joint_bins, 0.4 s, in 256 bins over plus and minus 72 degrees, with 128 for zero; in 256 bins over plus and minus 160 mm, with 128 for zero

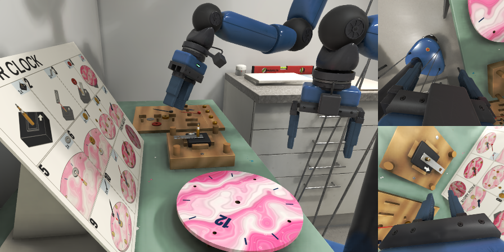R joints -25 15 88 3 -78 64, 571 23 968, 37 23 -90, 55 73 42, 36. L joints -2 -25 126 0 -102 66, 281 208 931, 0 0 -100, 90 -43 0, 94. Torso joints 807. Base. Camera 574 682 1157, -6 -93 -36, -100 6 1

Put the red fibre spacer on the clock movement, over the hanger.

149 128 126 161 128 164 97 128 128 128 128 128 128 255 128 128 128 128
